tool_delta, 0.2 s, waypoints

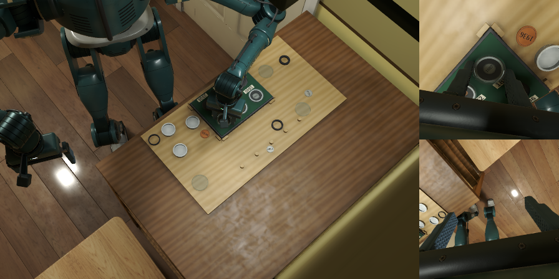R -390 1046 380, 0 100 0, -96 0 -27, 110. L 62 1297 634, -1 100 0, -95 -1 33, 50. Base. Camera 2141, 1 92 40, 100 -1 0

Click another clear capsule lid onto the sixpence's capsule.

R500500500 L500500500501500500487 B500500500
